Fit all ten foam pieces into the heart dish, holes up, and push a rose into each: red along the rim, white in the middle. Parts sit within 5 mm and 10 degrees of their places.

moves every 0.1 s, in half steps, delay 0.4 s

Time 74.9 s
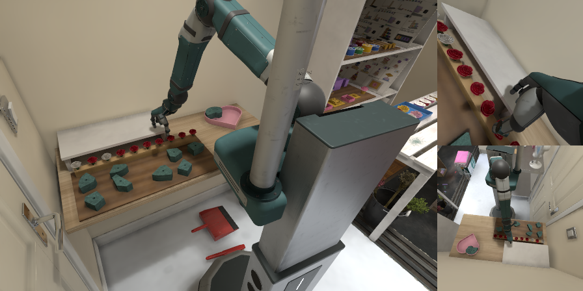C538 R441654472501600501422500562050t515502624i515591625m506543574e497523430

R420512395503474499500
R432524409500478500500
R452528434500484500500
R470526457500490500500
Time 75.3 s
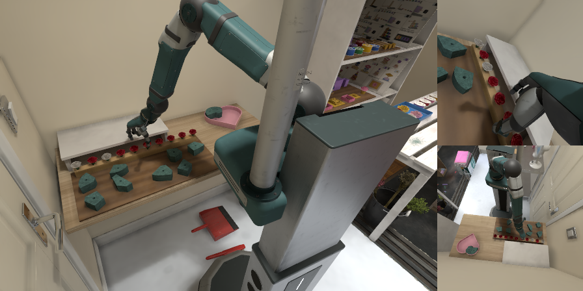C538 R423654449502600504409500542050t515502624i515591625m506543574e488525418

R486516479
R495506490
hold
hold
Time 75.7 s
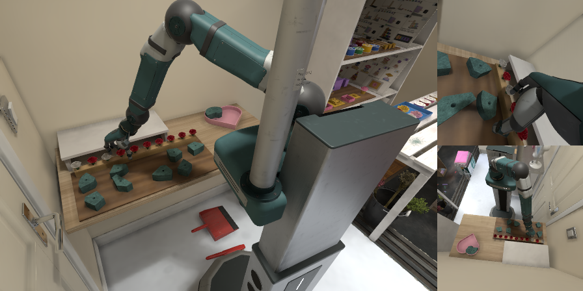C538 R409658431502600505404501527050t515502624i515591625m506543574e481530409

hold
R502514501502498501500t500503500i500496500
R502530501502496501500m500500498
R502540501503496499500m500501500
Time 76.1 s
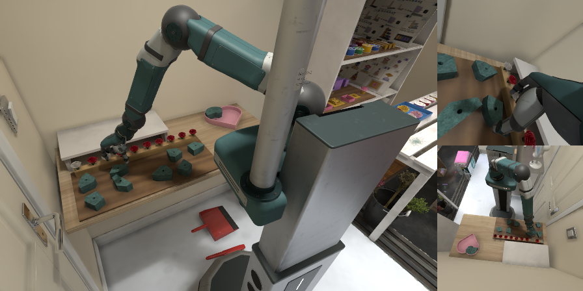C538 R407660428502600505403500525050t515502624i515591625m506543574e479533407

R499538502t500504500i500496500m500500499
R502534501t500502500i500499500m500500501
R502528501t500501500
R502516501
